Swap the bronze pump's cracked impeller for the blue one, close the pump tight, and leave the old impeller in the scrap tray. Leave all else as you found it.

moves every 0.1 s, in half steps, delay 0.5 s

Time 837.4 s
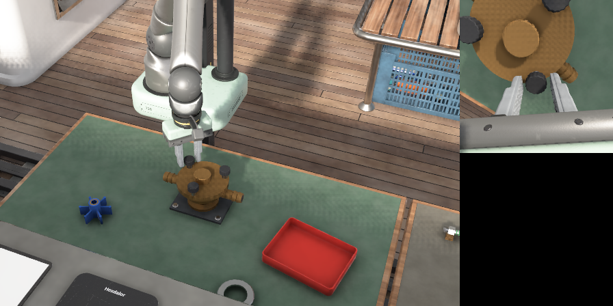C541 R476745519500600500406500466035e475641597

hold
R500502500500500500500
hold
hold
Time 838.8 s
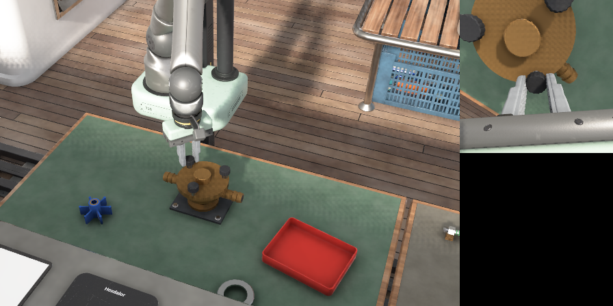C541 R476745519500600500416500446025e474641596

R502498501501392498500
R502498501500392500500
R502498501500392500500
R502498501501392498500
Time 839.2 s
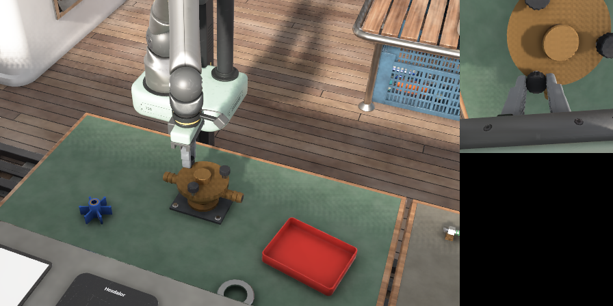C541 R475745519500600500483500401025e469640596

R501498503501392498500
R501498503500392500500
R501498503500392500500
R499498502502392501500
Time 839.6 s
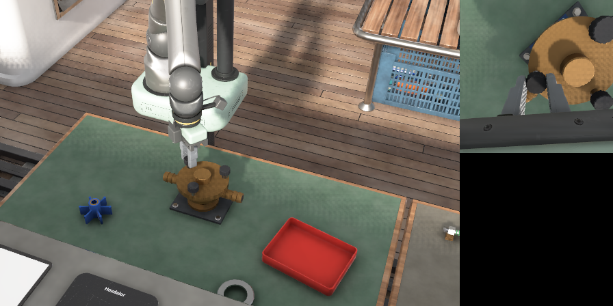C541 R476745518500600500562500421025e465640595

R499496502502392501500
R499496502502392501500
R499496502500392500500
R499496502500392500500
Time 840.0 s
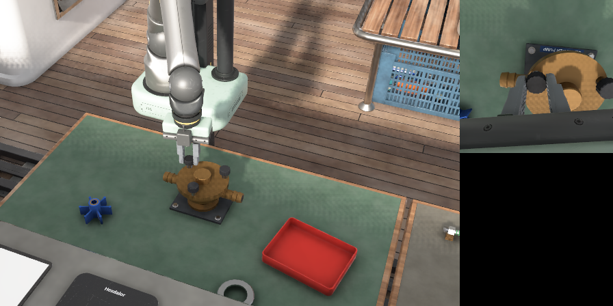C541 R476745518500600500600500492025e461639595

R499496502500392500500
R499496502500392500500
R499496502500392500500
R499494502500394500500
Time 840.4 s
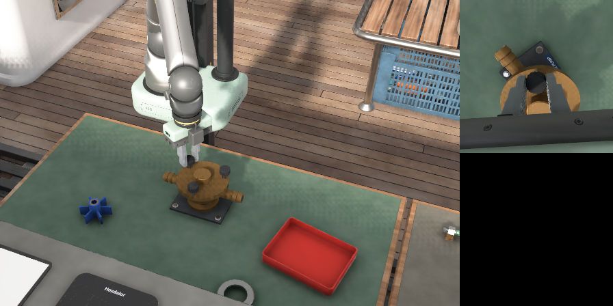C541 R476745518500600500573500569025e457639594

R500494500500392500500
R500494500500392500500e488500497
R500494500500392500500
R500494500500392500500
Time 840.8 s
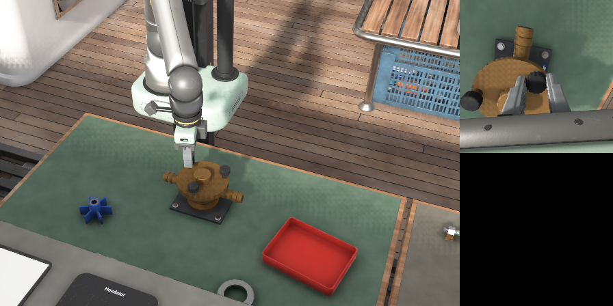C541 R476745518500600500497500600025e453640593

R500494500500392500500
R500494500500396500500
R500494500500410500500
R500494500500446500500
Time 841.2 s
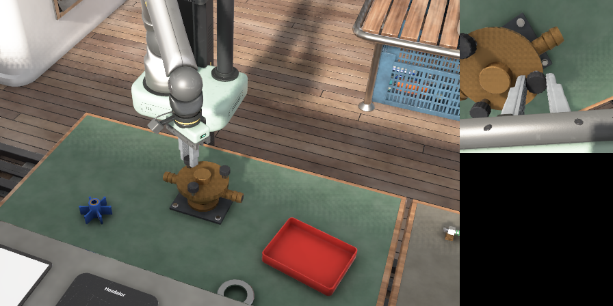C541 R476745519500600500425500566025e449640592

hold
R500494500500498500500
hold
R500494500500500500510
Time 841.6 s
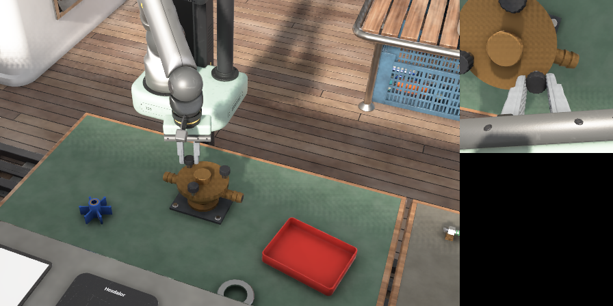C541 R476745519500600500401500490025e444641590

hold
hold
hold
R499502502500508500500
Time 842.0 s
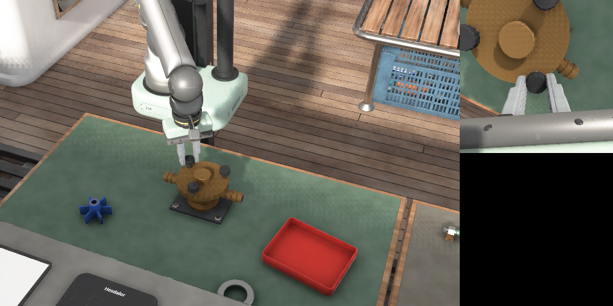C541 R476745519500600500406500467025e442642590

R500500500500542500500
R500500500500578500500
R502500501500596500500
R500500500500604500500
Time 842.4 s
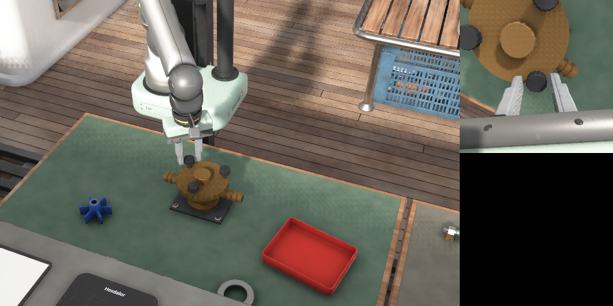C541 R476744518500600500406500466035e442641590

R500500500500608500500
R500502500500608500500
R500502500500608500500
R500500500500608500500
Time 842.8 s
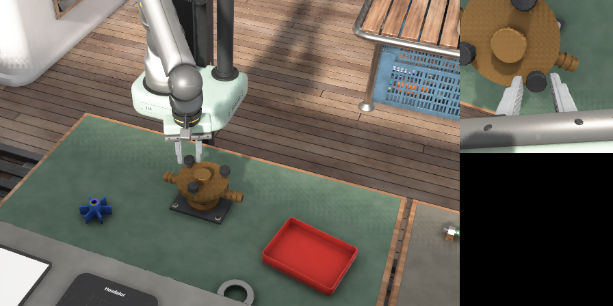C541 R476744518500600500400500497035e444641591

R500500500502608501500
R500500500502608501500
R500500500500608500500
R500500500500608500500
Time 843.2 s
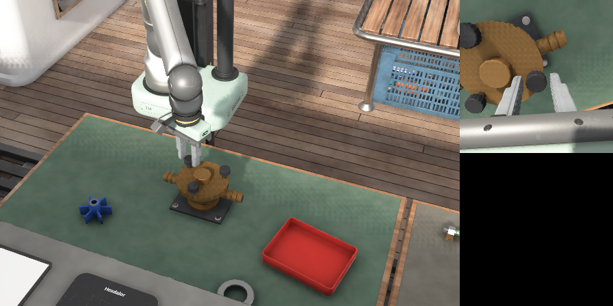C541 R476744519500600500429500571035e449640592

R500502500500608500500
R500502500500608500500
R500500500500608500500
R500500500502608501500
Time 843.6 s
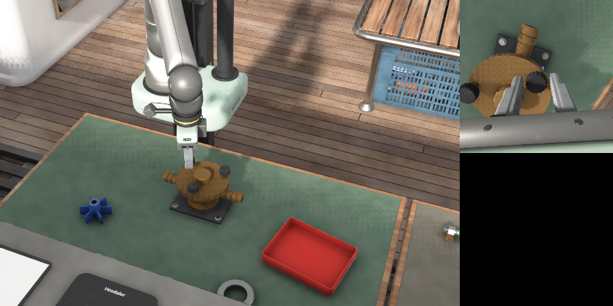C541 R476745518500600500505500600035e453640593

R500500500502608501500
R500500500500608500500
R500500500500608500500
R500500500500608500500
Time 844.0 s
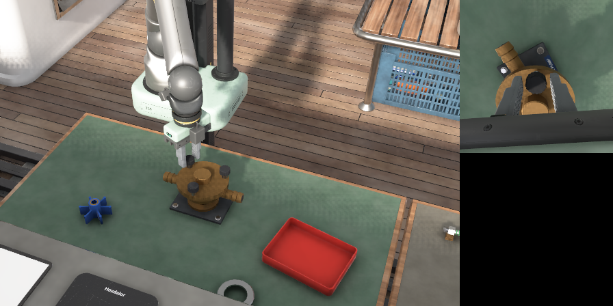C541 R476745519500600500577500563035e457639594

R500502500500608500500
R500502500500608500500
R500500500500608500500
R500500500500608500500e525502506
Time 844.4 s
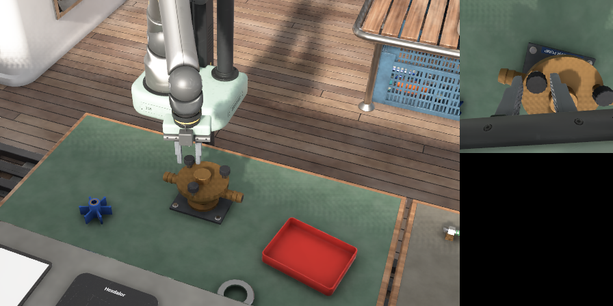C541 R476745519500600500599500485035e461639594

R500500500500606500500
R500500500502608501500
R500500500500608500500
R500502500499608502500
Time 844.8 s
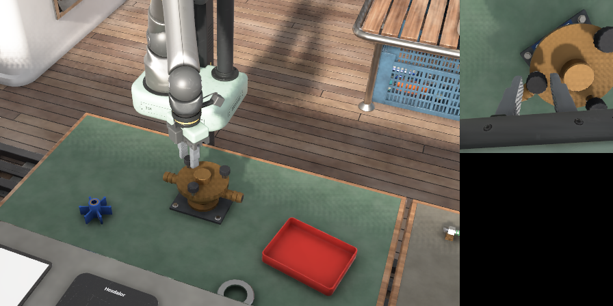C541 R476745519500600500556500417035e464639595

R499500502500608500500
R500500500500606500500
R500500500500602500500
R501502498500590500500
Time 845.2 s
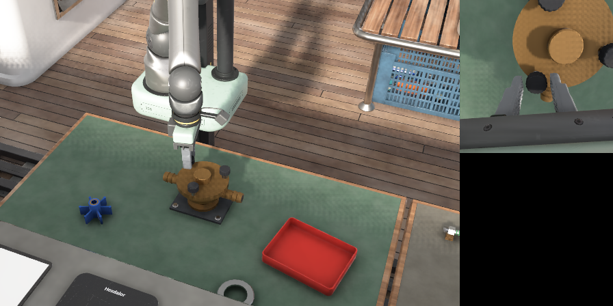C541 R476745519500600500476500403035e470640596

R500500500500556500500e522506502
hold
hold
R498500499500500500465
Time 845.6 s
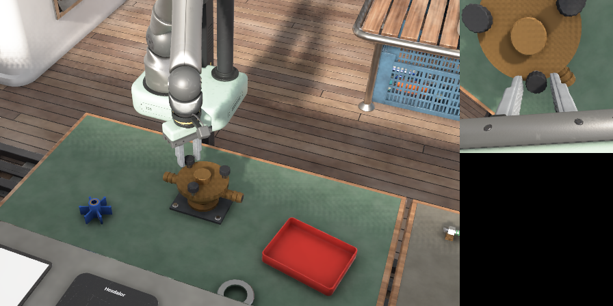C541 R475745519500600500412500452035e474641597

R500500500
hold
hold
hold
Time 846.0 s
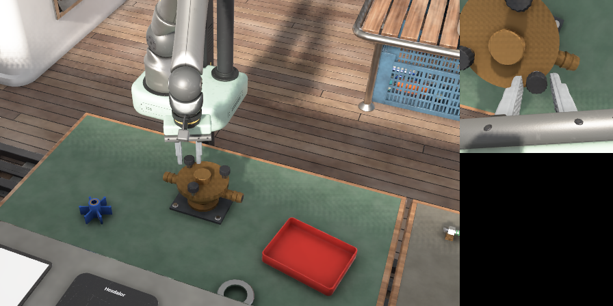C541 R476745519500600500400500494035e478642597

hold
R500500500500458500500
R500500500500416500500
R500500500500400500500
R500500500500396500500
R500500500500394500500
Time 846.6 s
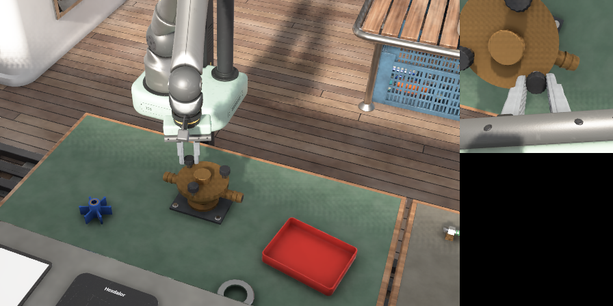C541 R476745519500600500400500494025e478642597

R500500500500392500500
R500498500500392500500
R500498500500392500500
R500498500500392500500
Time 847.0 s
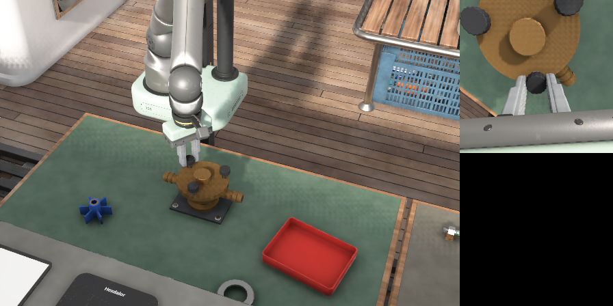C541 R476745519500600500422500437025e474641597

R500498500500392500500
R500498500500392500500
R500498500500390500500
R500498500500392500500
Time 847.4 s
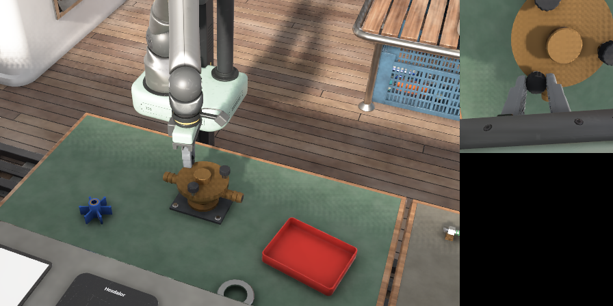C541 R476745518500600500493500400025e469640596

R500498500500392500500
R500496500500392500500
R500496500500392500500
R499496502500392500500
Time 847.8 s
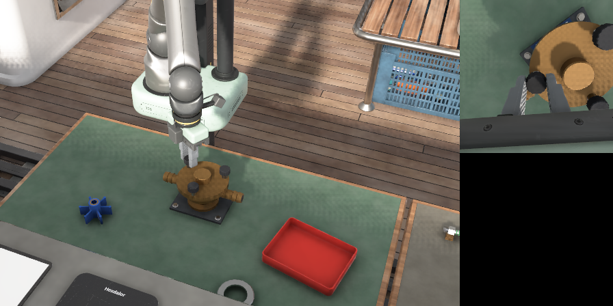C541 R476745518500600500569500428025e465639595

R499496502500392500500
R499496502500392500500
R499496502500392500500
R499496502500392500500
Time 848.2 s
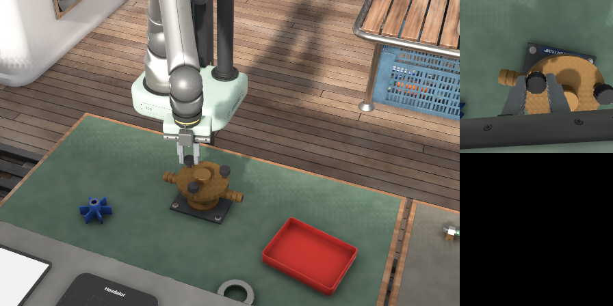C541 R476745518500600500600500503025e461639594

R499496502502392501500
R500494500502392501500e489500498
R499494502500392500500
R499494502500392500500
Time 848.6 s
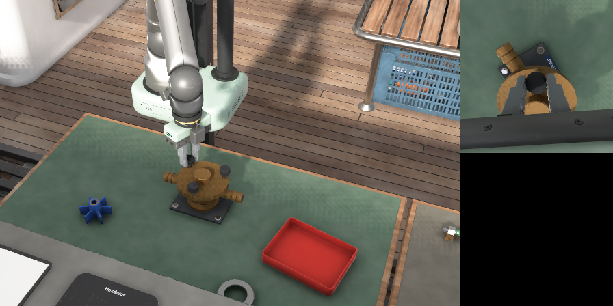C541 R476745518500600500565500576025e457639594

R500494500502392501500
R500494500500392500500
R500494500500392500500
R500494500500392500500
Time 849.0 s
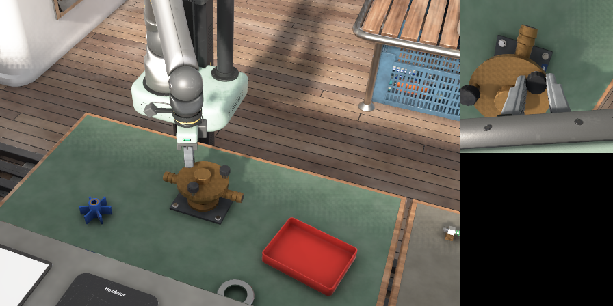C541 R476745518500600500488500599025e453640593

R500494500500392500500
R499498502502396501500
R499500502500408500500
R500500500500446500500
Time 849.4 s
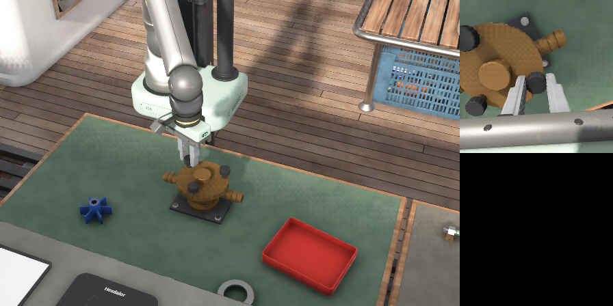C541 R476745519500600500418500558025e449640592

R500500500500482500500
hold
hold
R500484500500526500500
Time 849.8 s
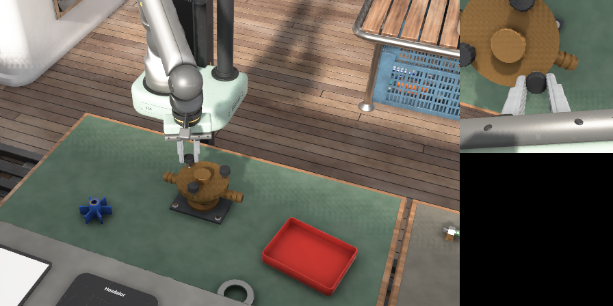C541 R476744519500600500402500482025e444641591

R497468501500554500500
R485462505500576500500
R470466510500592500500
R454476514500598500500
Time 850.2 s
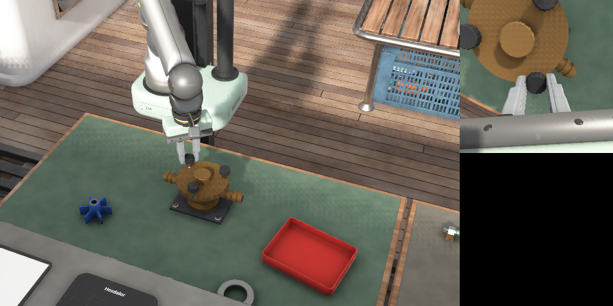C541 R475744519500600500406500466025e442641590

R443490517500600500500
R437502518502600501500
R439510519502600501500
R445524518500600500500
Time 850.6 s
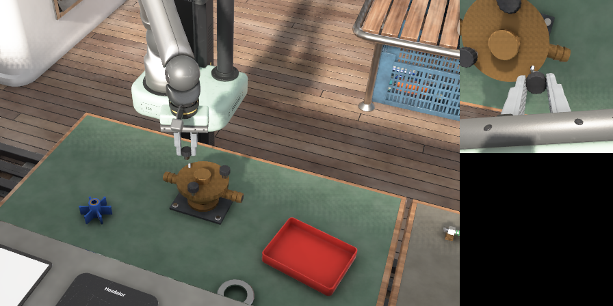C541 R473737519500600500401500511025e444639594

R454538514500600500500
R464550509500602500500
R474558508500600500500
R482562506500600500500
